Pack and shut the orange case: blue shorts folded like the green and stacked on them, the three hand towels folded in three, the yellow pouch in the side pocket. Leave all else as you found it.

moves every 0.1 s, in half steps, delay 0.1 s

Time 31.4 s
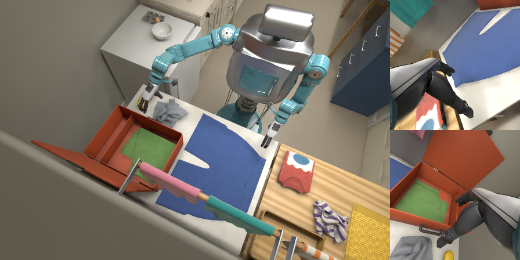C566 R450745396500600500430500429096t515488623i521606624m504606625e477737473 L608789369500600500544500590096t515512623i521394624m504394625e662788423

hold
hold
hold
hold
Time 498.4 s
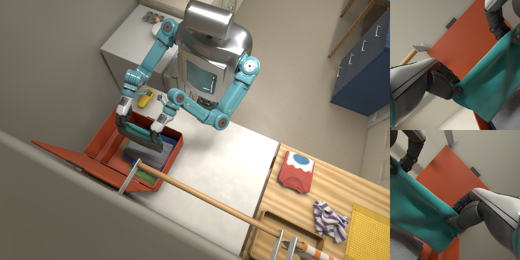C566 R420738362484590459467456416004t516536624i521555625m503554626e427758451 L458738344479590462545543578003t516464624i522447626m505446625e535753378

hold
hold
hold
hold
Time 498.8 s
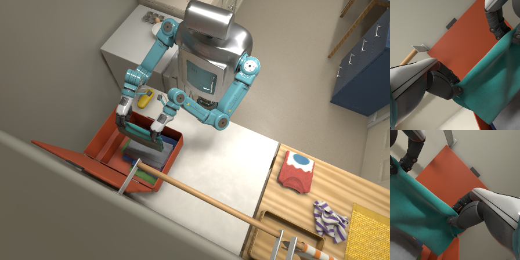C566 R420738362484590459467456416004t516536624i521555625m503554626e428758451 L459738345478590462545543578003t516464624i522447626m505446625e535753378

hold
hold
R500500500500500500500 L500500500
hold
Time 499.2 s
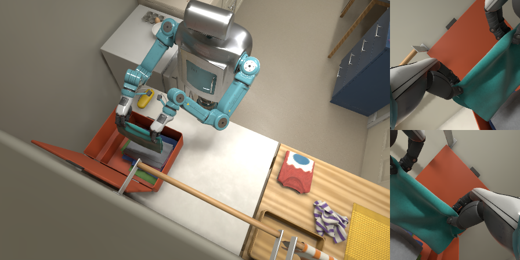C566 R421738362484590459467456416004t516536624i521555625m503554626e428758451 L458738345478590462545543578003t516464624i522447626m505446625e535753378

hold
hold
hold
hold
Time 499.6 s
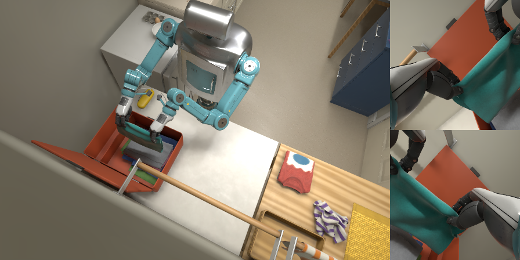C566 R421738362484590459467456416004t516536624i521555625m503554626e428758451 L458738345478590462544544578003t516464624i522447626m505446625e535753378

hold
hold
hold
hold
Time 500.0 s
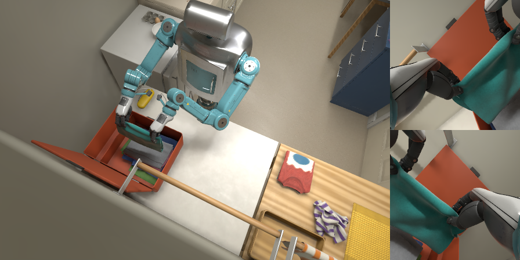C566 R421738362484590459467456416004t516536624i521555625m503554626e428758451 L458738345478590462544544578003t516464624i522447626m505446625e535753378

hold
hold
hold
hold
hold
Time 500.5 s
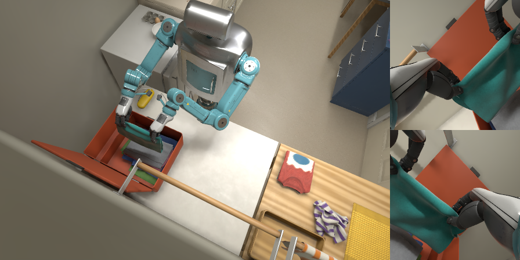C566 R421738362484590459467456416004t516536624i521555625m503554626e428758451 L458738345478590462544544578003t516464624i522447626m505446625e535753378

hold
hold
hold
hold
hold
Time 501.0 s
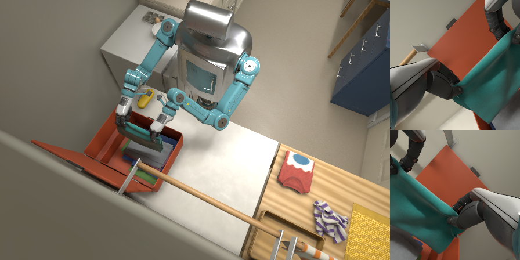C566 R421738362484590459467456416004t516536624i521555625m503554626e428758451 L458738345478590462544544578003t516464624i522447626m505446625e535753378

hold
hold
R495510490 L495506490e507494490
R491522480500502500500e496500504 L492514479e514488483
R491528475e495498506 L491516472500498500500e512490487
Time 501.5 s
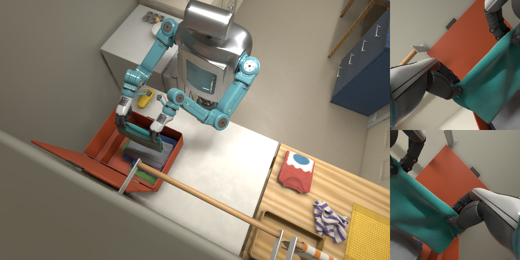C566 R420739361484590459467456417004t516536624i521555625m503554626e427758452 L458738343479590462544544578003t516464624i522447626m505446625e536752376

R489526476500502500500e492496506 L491516475e505496494
R489526476500502500500e496498502 L489516476500498500500e501500499
R489526476 L489518476500498500500
R489526476500502500500 L489516473
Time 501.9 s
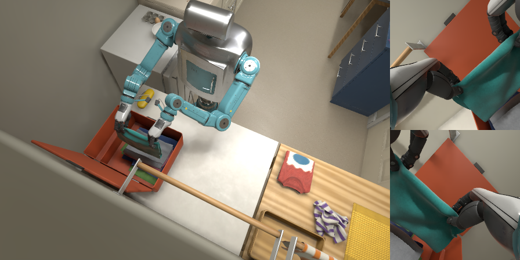C566 R418745356483590460466456417004t516536624i521555625m503555626e427758452 L456742338479590462543543579003t516464624i522447626m505446625e536751376

R489528476500502500500 L491516475499498501500
R489528476500502500500 L491516475499496501500
R489528476500502500500e499496499 L489518476
R492526482e492494503 L492520482
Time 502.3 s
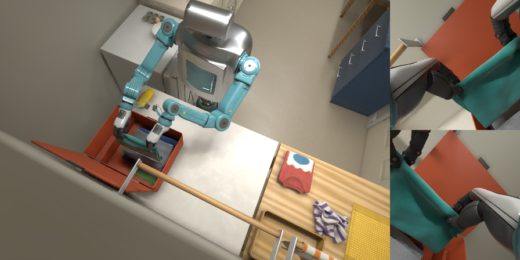C566 R416750351483590460465456417004t515536624i521555625m503555626e428758451 L453745333479590461542544580003t516464624i522447626m505446625e536751376

R493526488e490496505 L495524487500500500500
R495526490501500499500e496500504 L497528489501500499500
R494528492 L495526490
R494526492 L495526490
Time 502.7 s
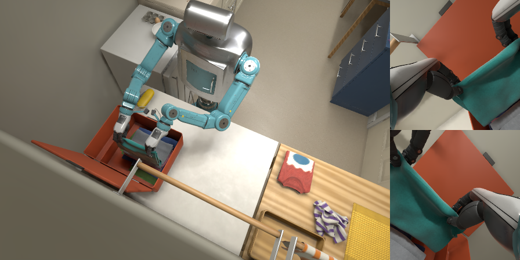C566 R415756348483590460464457417004t515536624i521555625m503555626e427757452 L452751330480590462542543580003t516464624i522447626m505446625e537753376

R494528492 L497526492
R495526490 L497526492501500499500
R497528492501502499500 L497528492
R498524496 L498526496
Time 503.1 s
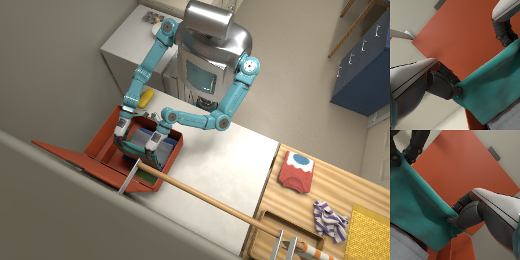C566 R414761346483590461464457417004t515536624i521555625m503555626e428759452 L451756328480591462542543580003t516464624i522447626m505446625e537754377

R500522500503500500500 L501524501503500500500
R502520504 L504520504
R502520504 L503522506
R502520504501500499500 L503522506
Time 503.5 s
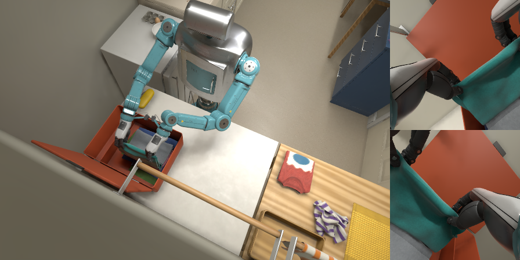C566 R414766346483591462464459416004t515536624i521555625m503554626e429761453 L452761329480591463542541581003t516464624i522447626m505446625e538757378

R502520504 L503522506501500499500
R502518507501500499500 L505520510
R503516511503500500500 L506518514504500498500
R506514514504500498500 L509516517504500498500
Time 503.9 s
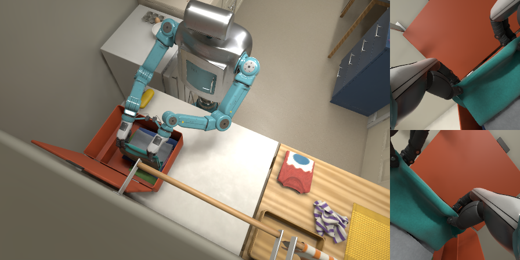C566 R414770348484591463464460416004t515536624i521555625m503554626e429762454 L452766331481591464542541581003t516464624i522447626m505446625e539759379

R506514514504500498500 L509516517504500498500
R506514514504500498500 L509518517503500497500m499509496e510508501
R506512514 L508516518503500497500
R506514514504500498500 L508518518503500497500
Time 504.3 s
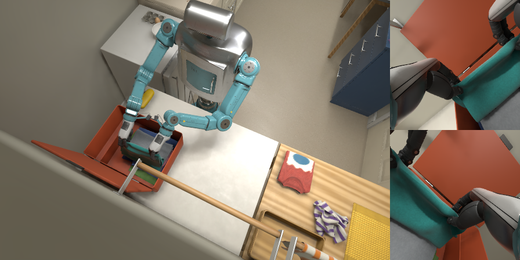C566 R416773351485593465463462415004t515536624i521555625m503554626e429764456 L454769334482592466543538582002t516464624i522447626m504446625e541762380

R505514513 L509516517504500498500
L506510508
R500502503
L500500500
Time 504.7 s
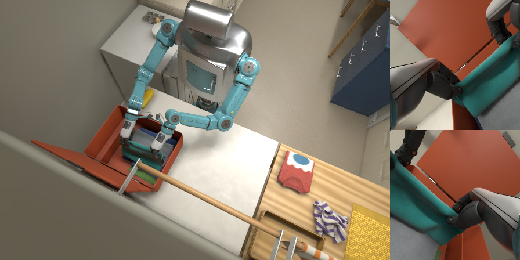C566 R417775353486593467463464414004t515536624i521555625m503554626e429765458 L455772337483593468543536583002t516464624i522447626m503446625e542763381

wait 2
R500500500
hold
R502504504501502499500 L503504503501500499500
R505510510504502498500 L506512511503500497500
R508514515506500497500 L511518518506500497500
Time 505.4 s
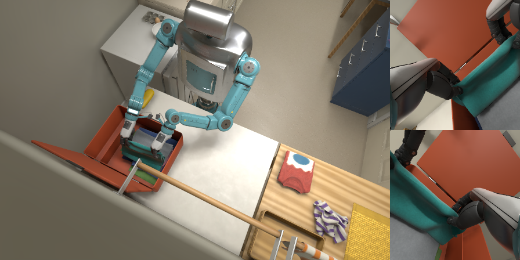C566 R417776354486594468462465414004t515536625i521555625m503554626e429766458 L456773338484594469544535583002t516464624i522447626m503446625e542764381

R508516518506500497500 L511520521506498497500
R506516517506500497500 L509520520506498497500
R506516517507500498500 L509520520506500497500
R508516515507500498500 L511522521506500497500
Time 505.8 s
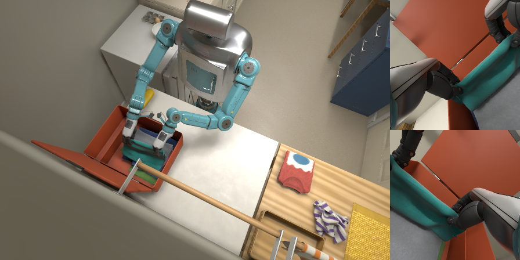C566 R419779357488595472462469413004t515536625i521555625m503554625e429767460 L458777342485595473544531584002t516464624i522447626m503446625e543766383

R509518517506500497500 L512520519506500497500
R506516517506500497500 L509520520506500497500
R506514517506500497500 L509518517506500497500
R508514515507500498500 L509516517506500497500
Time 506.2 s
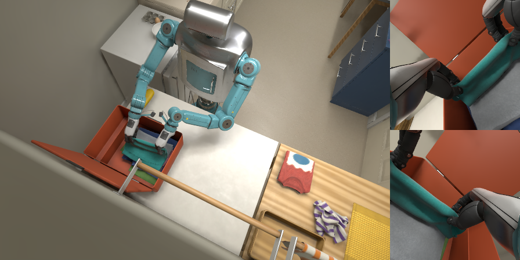C566 R420783361489596475462473412004t515535625i521555624m503554625e430769462 L460781346487596476544527586002t516464624i522447626m503447625e545769385

R508516515507500498500 L509516517506500497500
R506514514506500497500 L508518518507500496500
R505514515506500497500 L508518518
R506512517506500497500 L509516517506500497500m501509496
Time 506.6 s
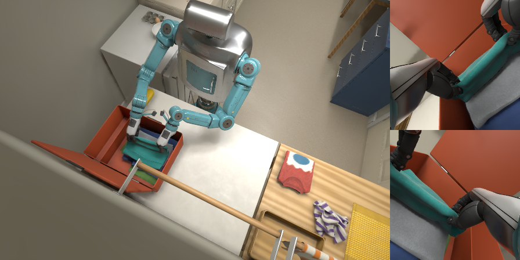C566 R422786364491597479461478411004t515535625i521555624m503554625e430770464 L461785350489597480545523587002t516464625i522448626m503447625e546771387

R508514515506500497500 L511518518506500497500
R506514514506500497500 L509518517506500497500
R505516515506500497500 L508518515504500496500t503468486
R505516515504500498500m502488495 L506520514504500496500e506504500
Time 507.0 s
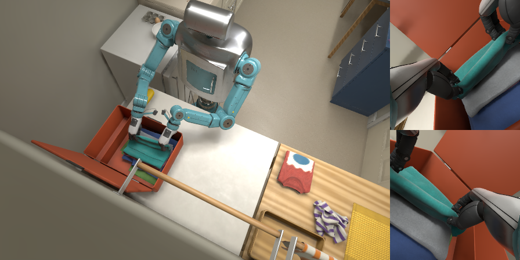C566 R424789367493598483461482410004t516535625i521555624m503554625e430771466 L463788354491598484545519587002t516465625i522448626m504447625e547773388

R505516513504502498500 L508520515506500497500
R505512510504500498500 L507516510
R502506504503500500500 Li497522489m501509495
hold
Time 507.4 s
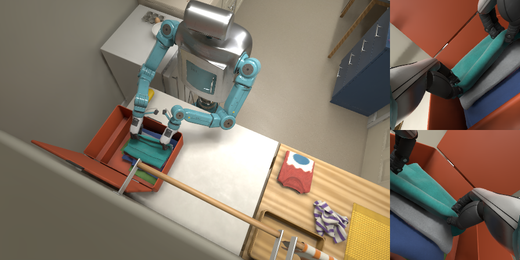C566 R425791369494599485461484409004t516535625i522554624m504554626e430772467 L464791356492599486545516588002t515465625i522448626m504447625e548774389

hold
hold
R503506508e495500509 L503508503
R506514517 L503516506
R506512514 L503512506
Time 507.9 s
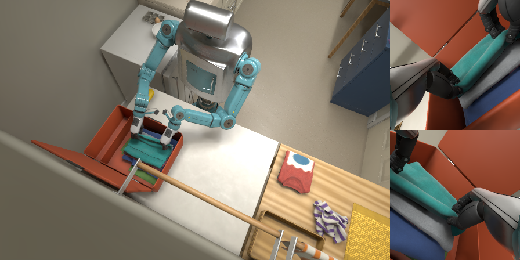C566 R425793371494599485461484409004t516535625i522554624m504554626e430773469 L465793357492599486545516588002t515465625i522448626m504447625e549774389

hold
hold
hold
R499500501501500499500t502528489i499488495m501492496 L500500500501500499500t503473488i498518492m501505497
Rt500506497i499506500m500509500 Lt501494497i499497499m500490500
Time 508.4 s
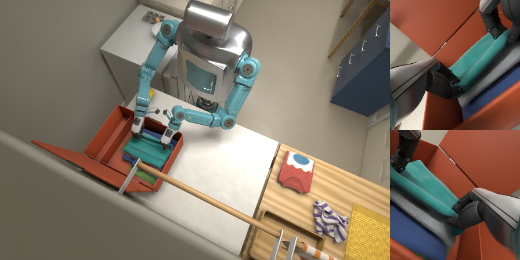C566 R426794372494599486461484409004t516535625i522555624m504554626e430773469 L465794357493599486545516588002t515465625i521447626m504447625e549774389

R499500501t499481500i499520501m500521500 L501500501t500521500i500478501m500474501
R500500503503500500500t499472500i499526501m500526500 L501500501501500499500t500530500i502469500m500471501
Rt499468499i499528500m500522499 Lt500532499i501470498m500477500
R501498501501500499500t500482499i500517499m500516499 Lt500516499i500482498m500487499
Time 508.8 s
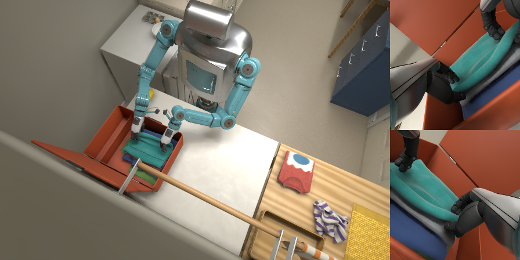C566 R426794372494599487461486409053t515512625i521580626m504579626e430773469 L465794357493599487545515588055t515489625i521419626m504418626e549774389

R501500501501500499500t500494499i500507499 L500500503503500500500t500504499i500494499
R503500503t500501500m500504500 Lt500499500m500498500
R503500503
R501500501501500499500 L501498501501500499500
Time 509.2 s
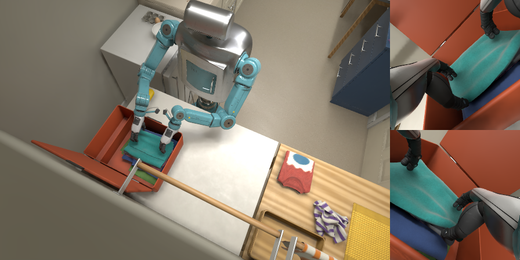C566 R426793373495599488461486409066t515506624i521587625m504587625e430773469 L465794358493599488545514588065t515494624i521413625m504413625e549774389

R500500503
R501498501503500500500
R500498503 L500498500501500499500
R501496501501500499500 L501498501
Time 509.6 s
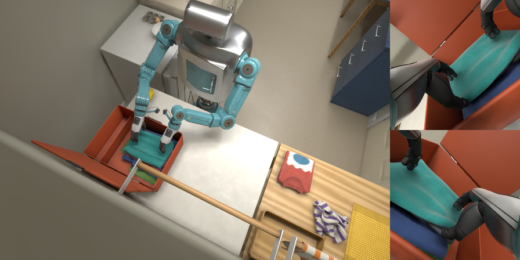C566 R426793373495599489460488409066t515507624i521587625m504587625e430773469 L465793358494599489546512588065t515493624i521413625m504413625e548774389

R502496504501500499500 L500496503503500500500
L500496503
R500496503503500500500 L500496503503500500500
R500496503 L501496501
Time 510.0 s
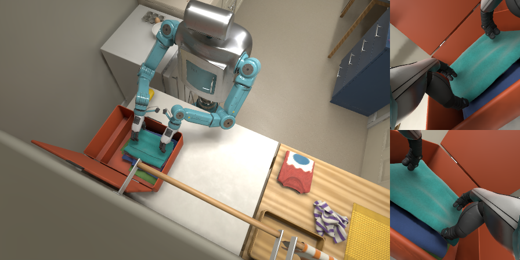C566 R427792374496599490460489409066t515507624i521587625m504587625e429773469 L466792358495599491546511588065t515493624i521413625m504413625e548774389

R501496501501500499500 L501496501501500499500
R503496503501500499500 L501496501
L500496503501500499500
R500492503 L500492500
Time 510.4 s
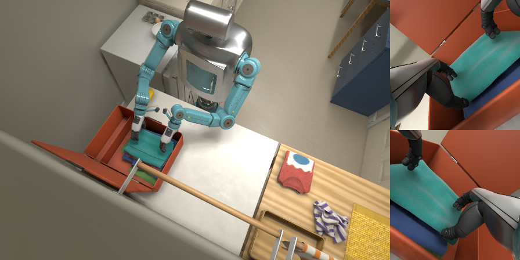C566 R427792374496600491460490409066t515507624i521587625m504587625e429772468 L466792359495600492546510588065t515493624i521413625m504413625e547774389

R500472503501500499500 L500474497
R500452500 L498452496
R500440497 L497440494
R500440500 L497440494
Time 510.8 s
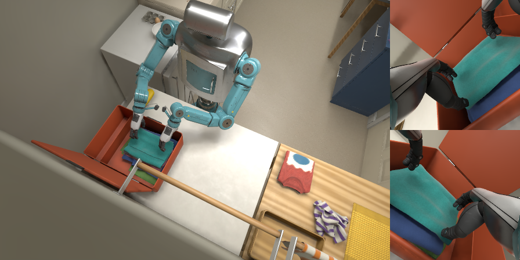C566 R427783374497600492460491409066t515507624i521587625m504587625e428770465 L466783358495600492546509588065t515493624i521413625m504413625e545771387

R499436499497500503500 L497436494499500501500e482466475
R498430496494500503500 L496430493496500502500e489454459
R498428496494500503500 L497428492494500503500e495444449
R498428496494500503500 L497428492493500504500e497440451
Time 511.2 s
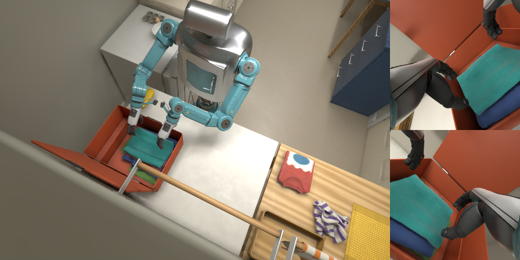C566 R427769374495599489460488409066t515507624i521587625m504587625e426765461 L465769357494599489546512588065t515493624i521413625m504413625e542762380

R498428496492500503500 L497428492493500504500e498436452
R498432496492500503500 L497432492494500503500e497436459
R500456497 L497456494496500502500e499458475
hold
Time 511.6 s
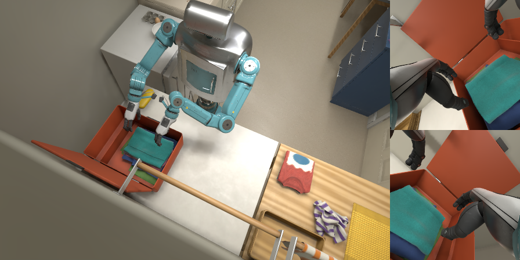C566 R426756373493598484461482410066t515507624i521587625m504587625e424759457 L464756355492598485545517587065t515493624i521413625m504413625e541750372

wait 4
L500500500
hold
hold
R500502500 L500498500
Re500496506 L500494500e497502509
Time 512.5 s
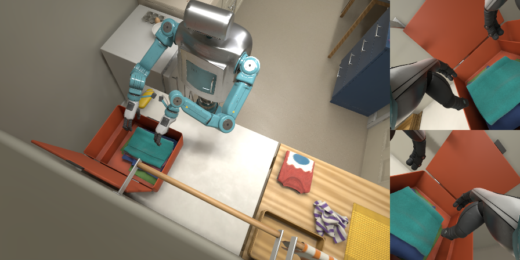C566 R426756373493598484461483410066t515507624i521587625m504587625e424759457 L464756355492598485545517587065t515493624i521413625m504413625e541750372

R500502500e502492510 L500486500e495500514
Re503488514 L501480501e494496519
Re506486517 L501474501e495488517
R500502500e508482518 L500470500e496480519
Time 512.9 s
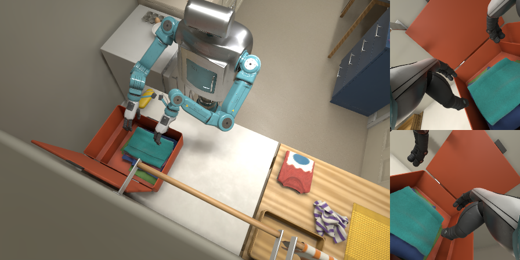C566 R426757373493598484461483410066t515507624i521587625m504587625e425757459 L464752355492598485545517587065t515493624i521413625m504413625e540749375

Re511480521 L500466500e496474519
Re511478521 L500462500e496472521
Re511474521 L500458500e496468521
Re511472521 L500458500e496464519
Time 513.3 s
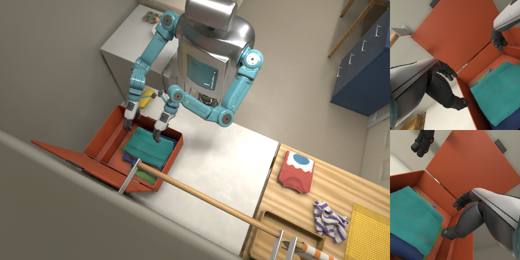C566 R426757373493599484461483410066t515507624i521587625m504587625e427752463 L464744355492598485545517587065t515493624i521413625m504413625e539743379

Re511472521 L499458501e496464519
Re511472521 L500456500e496464519
Re512470519 L500458500e496464519
Re511470518 L500460500e498466517
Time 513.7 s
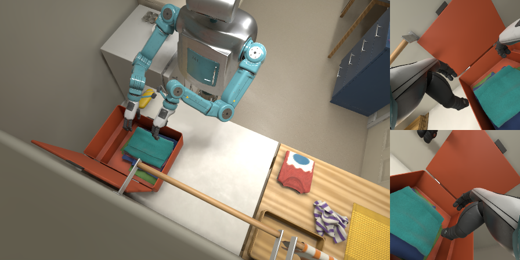C566 R426757373493599484461483410066t515507624i521587625m504587625e429746467 L464735355492598485545517587065t515493624i521413625m504413625e538735383

R500500500e510472515 L500464500e498470517
Re509476514 L500470500e496474516
R500498500e507480510 L499474499e496480516
Re506484508 L499480499e495486514
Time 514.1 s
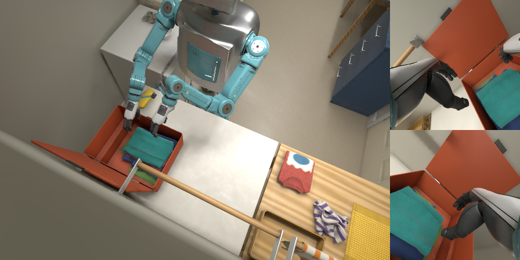C566 R426757373493599484461483410066t515507624i521587625m504587625e431741470 L464728355492598485545517587065t515493624i521413625m504413625e538729386

L500484500e495492514
R500498500 Le493498513
L500496500
hold
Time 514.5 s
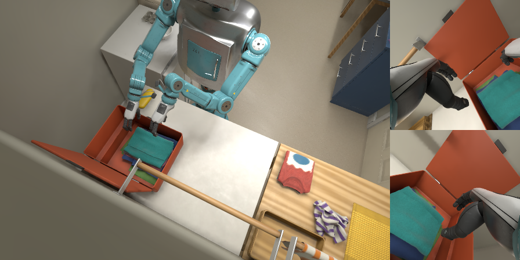C566 R426757373493598484461483410066t515507624i521587625m504587625e431739470 L464726355492598485545517587065t515493624i521413625m504413625e536728389

hold
hold
R496504537500498500500t500498500i500501500m500501500
R490508573503496500500t500493500i500507500m500507500
R488510592504494498500t500487500i500509501m500512500
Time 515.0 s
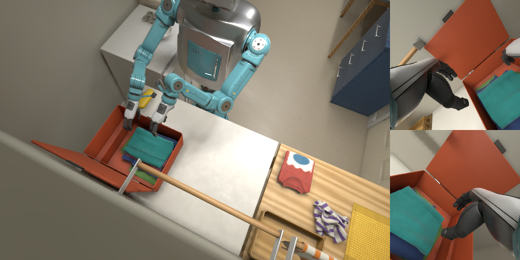C566 R426757378493599484461483409067t515506624i521588625m504588625e429741477 L464726355492598485545517587065t515493624i521413625m504413625e536728389

R488510592504494498500t500486500i500516500m500516500
R489512591504496498500t500487499i500512499m500513500
R489512591504496498500
R489512591504496498500i500502499
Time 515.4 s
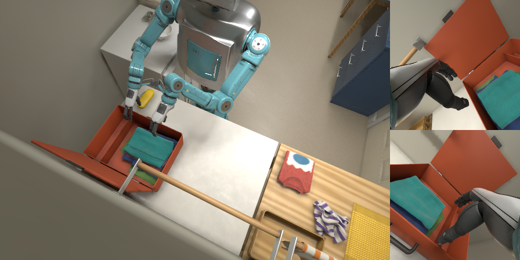C566 R423759397494599486465485408096t515490624i521604625m504605625e425742495 L464726355492598485545517587065t515493624i521413625m504413625e536728389

R489512591504494498500
R491518580504494498500
R492524570504496498500
R495528564504496498500
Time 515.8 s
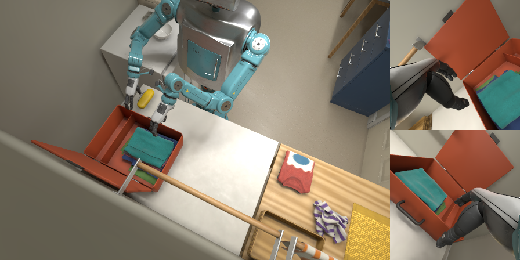C566 R421763414496599488468488406096t515488623i521602625m504606625e422739514 L464726355492598485545517587065t515493624i521413625m504413625e536728389

R495528564504496498500
R495528564504494498500
R494530562504494498500
R498534558
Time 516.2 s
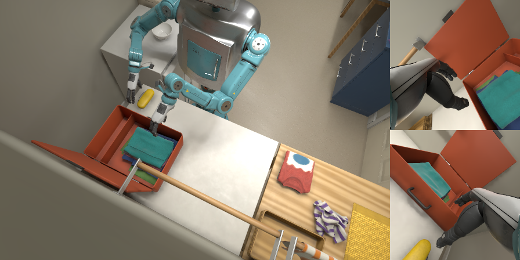C566 R421769428497600491471490405096t515488623i521602625m504606625e422733529 L464726355492598485545517587065t515493624i521413625m504413625e536728389

R499538554504498498500
R500540552
R502540551504500498500
R503540552503498500500
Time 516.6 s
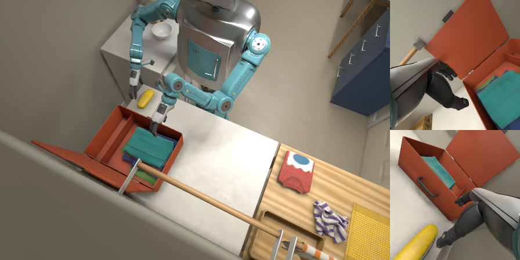C566 R420776439498600493473493404096t515488623i521602625m504606625e424727540 L464726355492598485545517587065t515493624i521413625m504413625e536728389

R502536548503498500500
R501524531
hold
hold
